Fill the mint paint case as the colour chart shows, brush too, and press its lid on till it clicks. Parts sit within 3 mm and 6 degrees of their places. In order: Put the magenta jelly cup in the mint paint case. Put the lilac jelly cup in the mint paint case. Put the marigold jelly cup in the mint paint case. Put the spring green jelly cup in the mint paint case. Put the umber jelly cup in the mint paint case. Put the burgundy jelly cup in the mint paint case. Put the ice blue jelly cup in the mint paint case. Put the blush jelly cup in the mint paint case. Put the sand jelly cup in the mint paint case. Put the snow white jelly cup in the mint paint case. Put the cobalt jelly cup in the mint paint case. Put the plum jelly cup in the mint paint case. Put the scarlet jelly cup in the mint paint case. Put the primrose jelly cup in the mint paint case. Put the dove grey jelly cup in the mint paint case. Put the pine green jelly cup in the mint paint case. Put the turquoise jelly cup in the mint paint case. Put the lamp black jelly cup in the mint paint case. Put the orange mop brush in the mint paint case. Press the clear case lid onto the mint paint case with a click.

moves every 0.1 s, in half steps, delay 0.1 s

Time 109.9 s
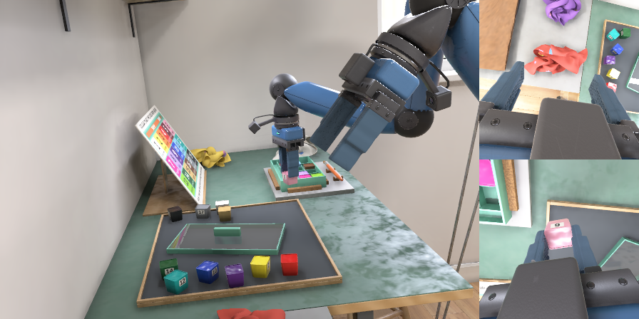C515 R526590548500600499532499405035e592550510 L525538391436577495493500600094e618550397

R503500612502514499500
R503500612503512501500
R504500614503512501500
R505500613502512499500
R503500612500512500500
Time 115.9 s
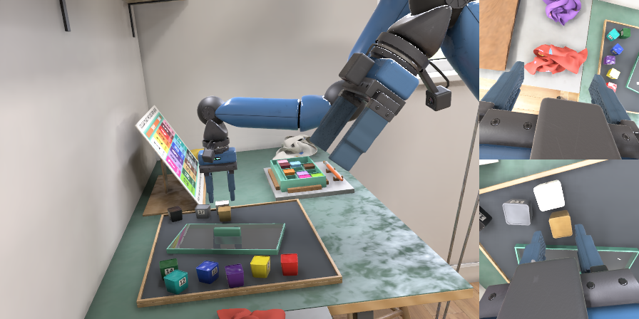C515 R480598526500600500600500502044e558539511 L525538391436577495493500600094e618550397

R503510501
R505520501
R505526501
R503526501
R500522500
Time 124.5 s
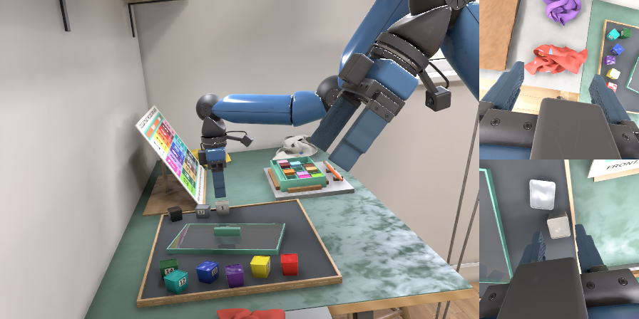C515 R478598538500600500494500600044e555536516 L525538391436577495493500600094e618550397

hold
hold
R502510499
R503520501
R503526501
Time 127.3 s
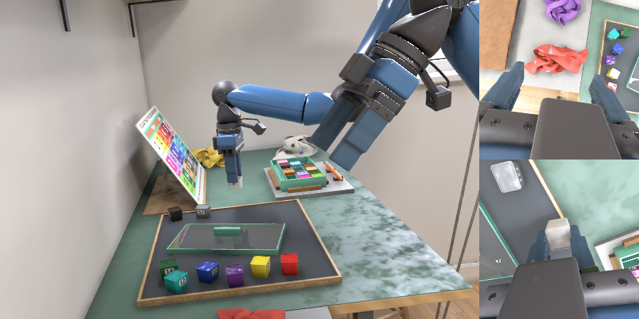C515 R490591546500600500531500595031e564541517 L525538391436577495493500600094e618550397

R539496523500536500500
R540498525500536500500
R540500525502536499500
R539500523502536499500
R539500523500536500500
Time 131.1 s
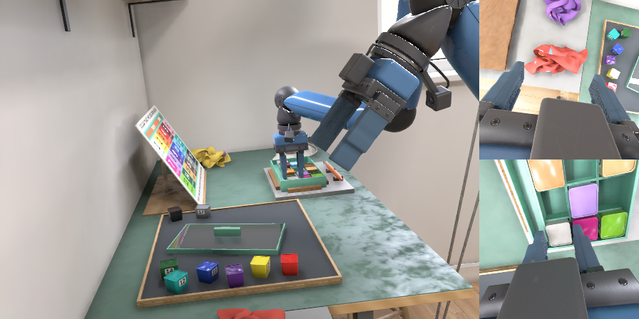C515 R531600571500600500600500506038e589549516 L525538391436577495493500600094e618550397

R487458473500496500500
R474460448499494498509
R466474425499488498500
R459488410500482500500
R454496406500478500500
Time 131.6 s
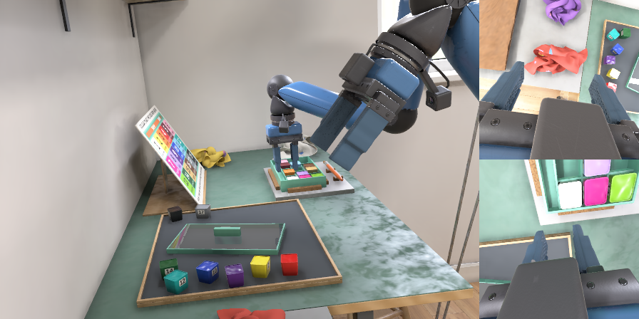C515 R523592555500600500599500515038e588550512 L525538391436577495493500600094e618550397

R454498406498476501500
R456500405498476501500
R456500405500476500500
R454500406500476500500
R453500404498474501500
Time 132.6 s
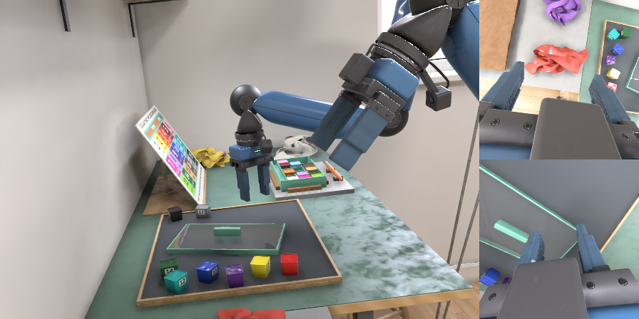C515 R498591502500600501581500558047e577547502 L525538391436577495493500600094e618550397

R454500406498474501500
R454498406500474500500
R453498404500476500500
R454500406498476501500
R454500406498476501500
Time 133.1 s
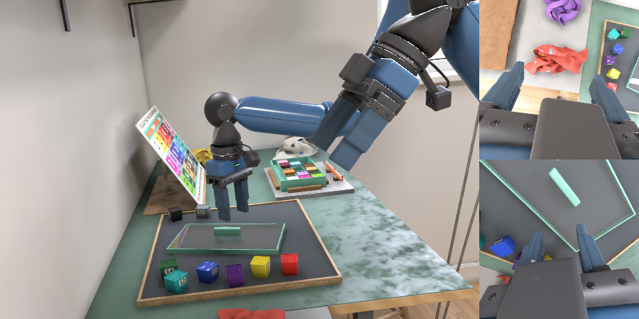C515 R486592476500600501565499576047e563541493 L525538391436577495493500600094e618550397

R454500406498478501500
R455502408498480501500
R462512418498484501500
R468522433498490501500
R479528459
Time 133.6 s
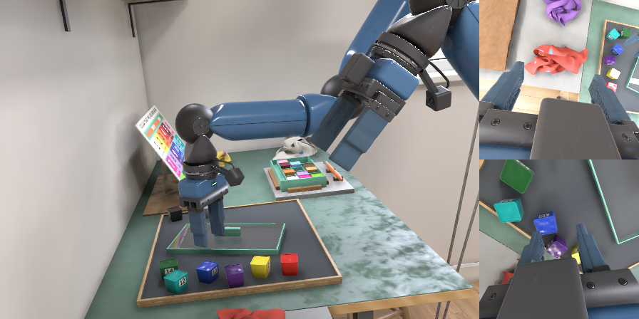C515 R475595452500600500551500586047e549530481 L525538391436577495493500600094e618550397

R490526483
R498516497500500500500
R501504502
hold
hold
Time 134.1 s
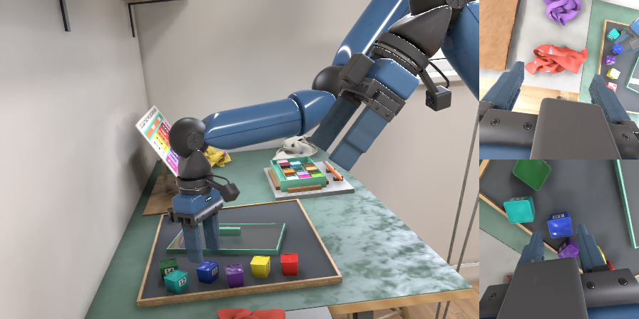C515 R474598450500600500551499586047e547528479 L525538391436577495493500600094e618550397

R501510502
R502520503
R502524503
R501526502
R500522500
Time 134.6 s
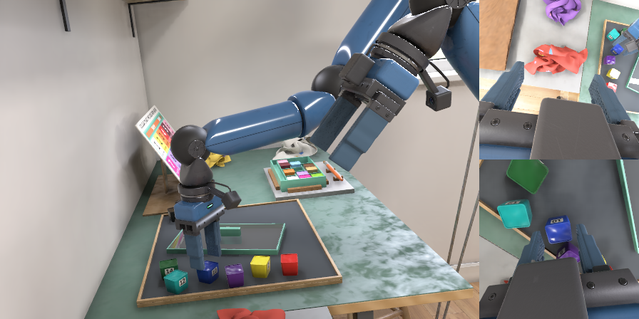C515 R474604450500600500551499586047e546527479 L525538391436577495493500600094e618550397

R500514500
R500506500
hold
hold
R502500499500500500484
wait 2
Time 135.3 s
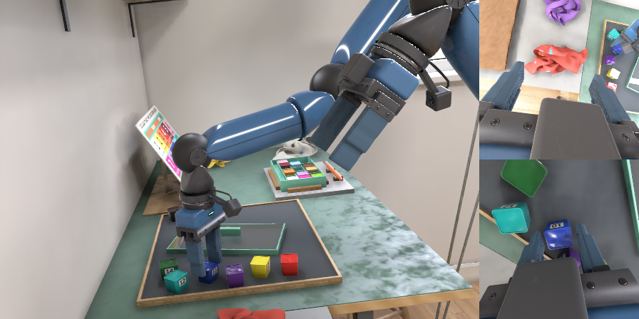C515 R474606450500600500551500586047e546527479 L525538391436577495493500600094e618550397

hold
hold
hold
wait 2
R501480502500500500490
R502460503
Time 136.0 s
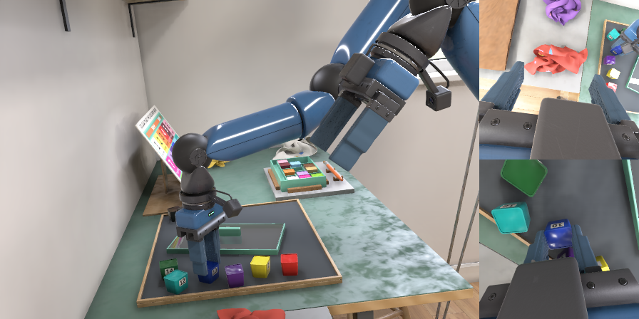C515 R474604450500600500551500586035e546527479 L525538391436577495493500600094e618550397

R506444518500498500500
R517436537
R528448564500496500500
R538468589500492500500
R542486600499490498500
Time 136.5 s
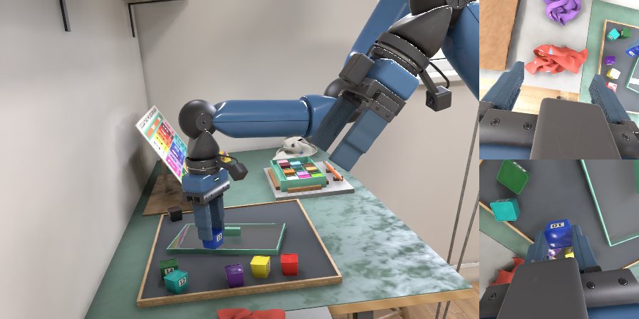C515 R480590463499600500547501588035e556537487 L525538391436577495493500600094e618550397

R544496604501490497500
R544500604502488499500
R543500602502486499500
R545500601502486499500
R546502603502488499500
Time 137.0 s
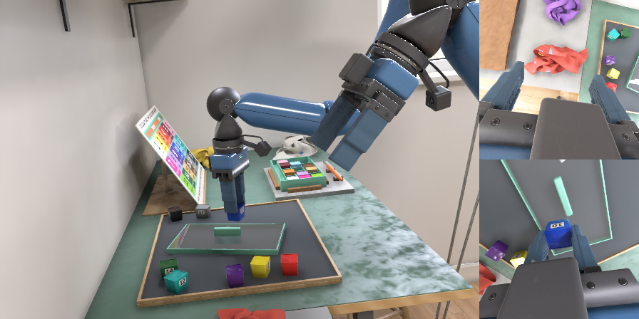C515 R492590492500600500537500593035e570545499 L525538391436577495493500600094e618550397

R544502604500488500500
R544500604500488500500
R544500604502486499500
R543500602502486499500
R543500602502488499500
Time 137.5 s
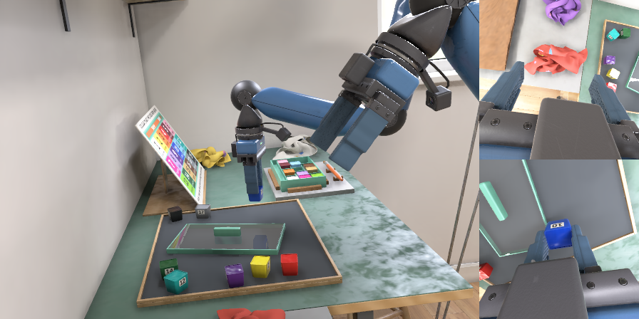C515 R504590520500600499525501597035e580548506 L525538391436577495493500600094e618550397

R544500604502488499500
R544500604502486499500
R544500604503486501500
R543502602503488501500
R543500602502488499500
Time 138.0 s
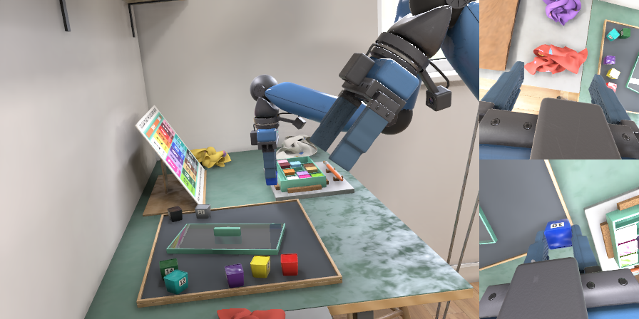C515 R516590548500600500513500599035e585549512 L525538391436577495493500600094e618550397

R543500605502486499500
R543500605502486499500
R544500604502488499500
R544500604500488500500
R543500602500488500500
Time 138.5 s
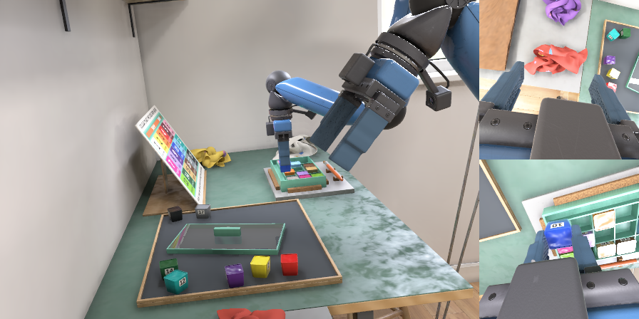C515 R528590577500600499500501600035e583547522 L525538391436577495493500600094e618550397

R542498603502490499500
R539502595502492499500
R534506582
R523512556
R514518531
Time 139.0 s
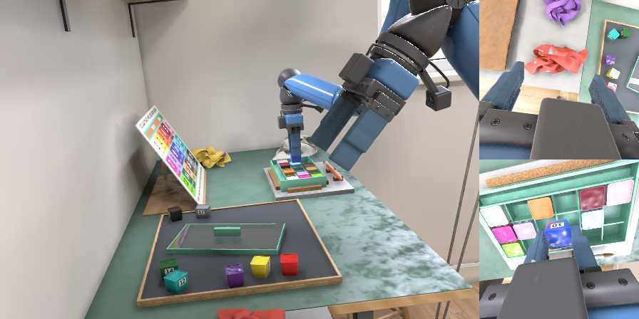C515 R537592600500600499494501600035e582543534 L525538391436577495493500600094e618550397

R505514513
hold
hold
hold
R500510500
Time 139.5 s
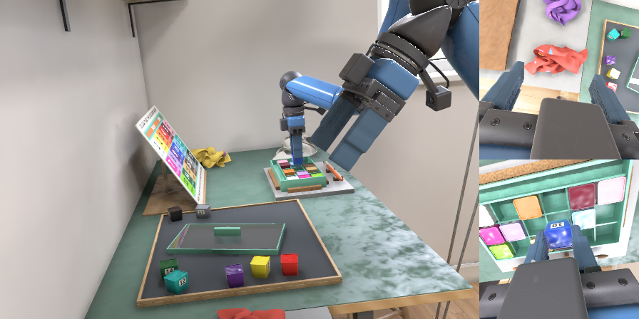C515 R538593602500600500494500600035e582542535 L525538391436577495493500600094e618550397

R500522500502498499500
R500528500
R499528498
R502522499
R502516499500500500510
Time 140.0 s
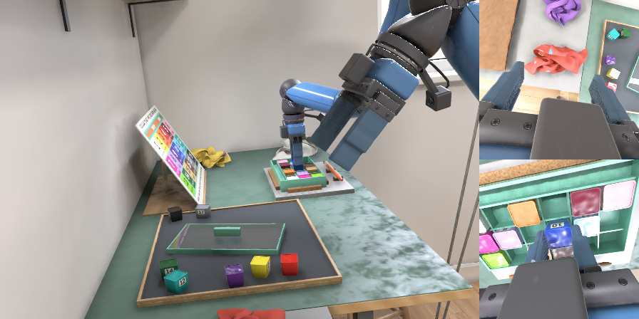C515 R538600601501600500493500600035e582543535 L525538391436577495493500600094e618550397

R500508500500500500506
hold
hold
hold
hold
hold
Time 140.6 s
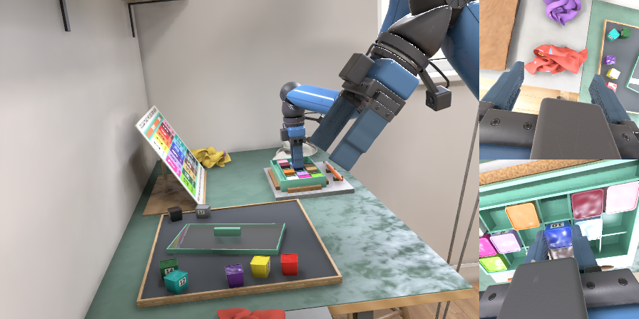C515 R538601601501600500493500600041e582542535 L525538391436577495493500600094e618550397

hold
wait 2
R499482498
R498464492
R491456468
R481458439500500500507
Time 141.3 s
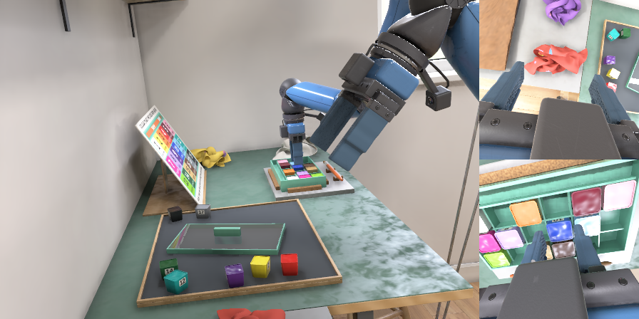C515 R537596600501600501493500600041e582543532 L525538391436577495493500600094e618550397

R471472415
R468488401
R466498395498498501500
R465500396
R465500396
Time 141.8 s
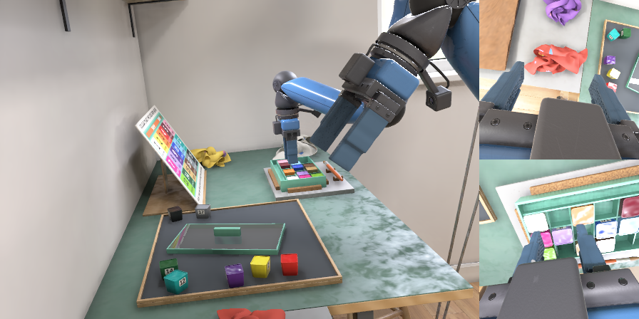C515 R529591575500600501493499600048e586548518 L525538391436577495493500600094e618550397

R465500396500498500500
R466502395
R466502395497498499500
R465500396
R464500394498498501500
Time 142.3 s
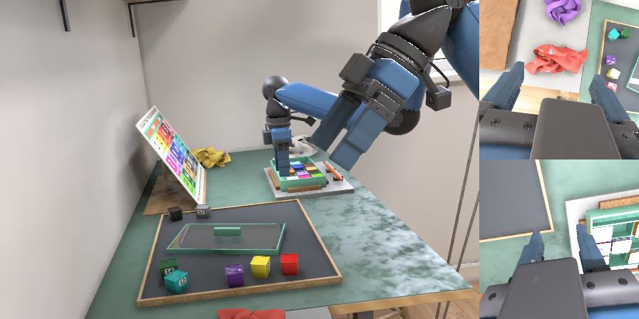C515 R520591546501600501491499600048e589550509 L525538391436577495493500600094e618550397

R464500394
R466500395498498501500
R466500395
R464500394498498501500
R464500394498496501500
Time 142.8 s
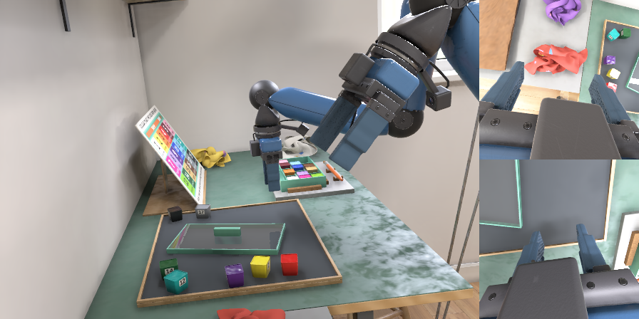C515 R511591517501600501490499599048e587550504 L525538391436577495493500600094e618550397

R464500394
R464502394
R464500394498498501500
R465500396
R464498394498498501500
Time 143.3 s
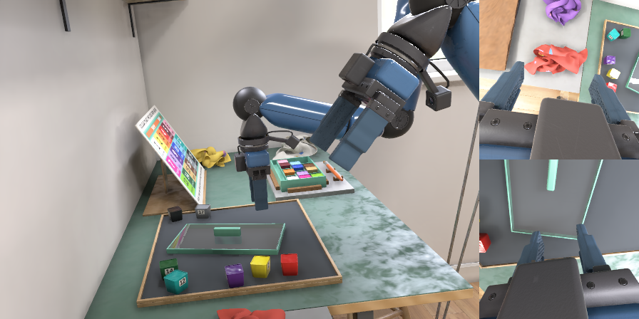C515 R501591488500600501487499599048e578548498 L525538391436577495493500600094e618550397

R465498393
R466500395498498501500
R465500396
R465502396498498501500
R468512405
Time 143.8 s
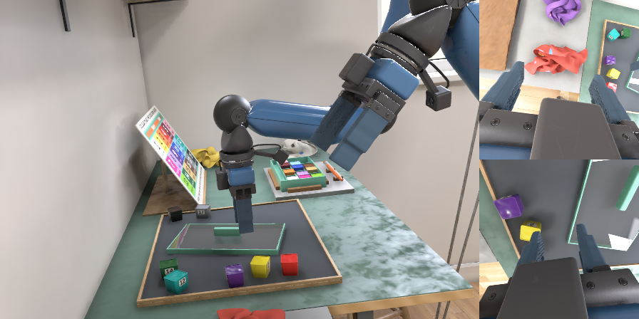C515 R492592459500600501486499599048e564541486 L525538391436577495493500600094e618550397

R472522421
R482528450
R491526477
R499516494
R500504500
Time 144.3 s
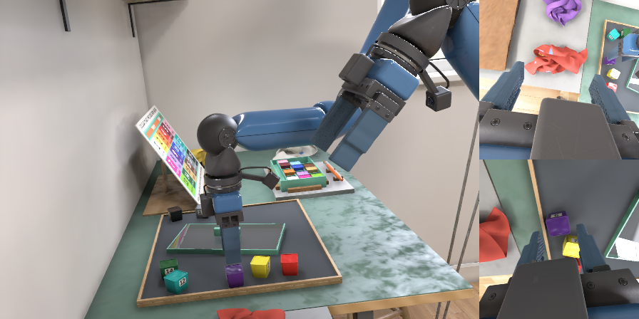C515 R487598444500600501485499599048e558536479 L525538391436577495493500600094e618550397

R500500500
hold
R500502500
R501508502
R503518501
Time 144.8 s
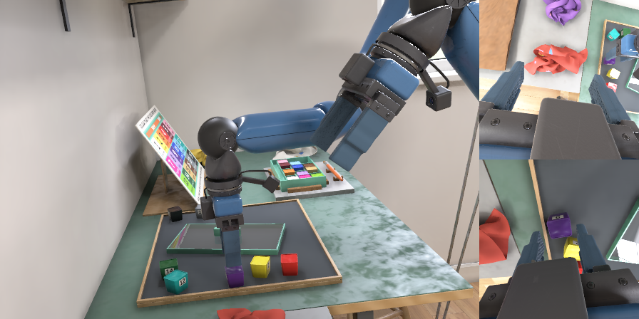C515 R487599444500600500485500599048e559536479 L525538391436577495493500600094e618550397

R503526501
R501528502
R500522500
R500514500
hold
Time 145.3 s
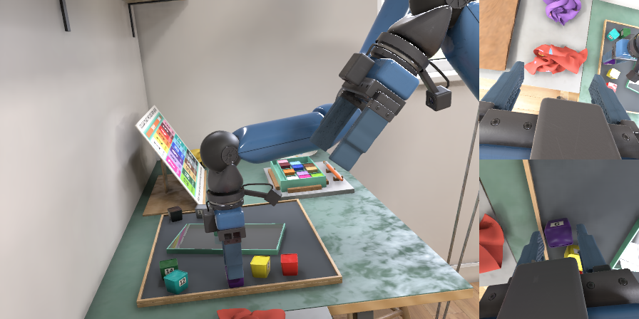C515 R487605444500600500485500599048e558536479 L525538391436577495493500600094e618550397

R500502500
R500500500500500500483
hold
hold
hold
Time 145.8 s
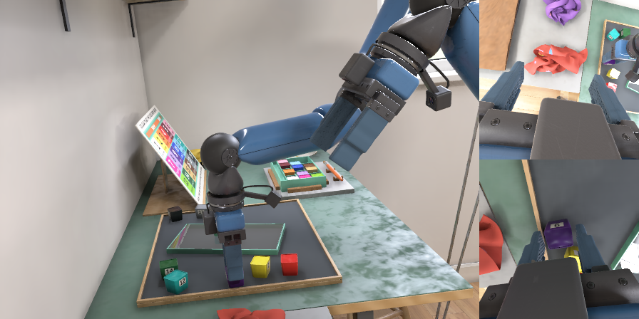C515 R487606444500600500485500599036e558536479 L525538391436577495493500600094e618550397

hold
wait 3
R500482500500500500490
R502462503
R506446515
R514440531
